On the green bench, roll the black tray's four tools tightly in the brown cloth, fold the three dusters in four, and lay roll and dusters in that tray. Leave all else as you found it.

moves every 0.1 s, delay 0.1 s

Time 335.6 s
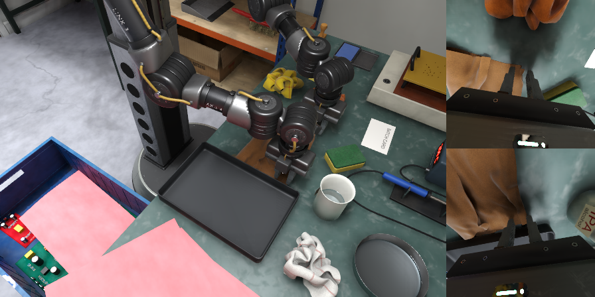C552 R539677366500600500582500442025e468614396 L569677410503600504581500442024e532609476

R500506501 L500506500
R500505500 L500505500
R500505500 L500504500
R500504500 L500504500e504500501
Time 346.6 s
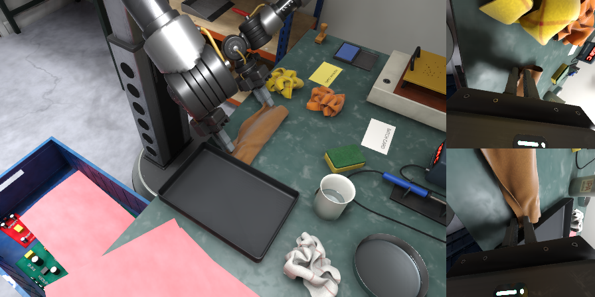C552 R503676392553576462562435457013e488584357 L536676438553576462562435456016e567594484

R493496505502500502500 L494495504501500502500
R494495504502500502506 L494495504502500502500
R495493504503500505500 L494494504504500505500
R494492505505500508503 L494493505505500508503
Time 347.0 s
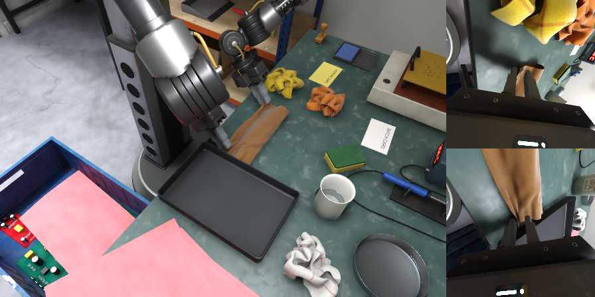C552 R500674393551578464564438455019e485584355 L533674439551578464564438454016e568594487

R494489506506500509500 L495490506506500509500
R496487507507500508504 L496488506506500508500
R497488505506500507500 L498488505504500507500
R499490506505500506500 L498490503503500506500
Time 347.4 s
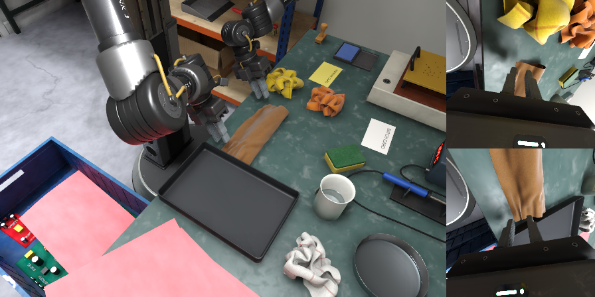C552 R498669396539588472572453449026e458591345 L532669442539588473572452449019e564603510

R500491505504500505506 L499491502503500505500
R504491506503499504500 L501492502504500505503
R506492504502499504500 L502493502503500505500
R507493503502500504500e455528548 L503494502502500504500
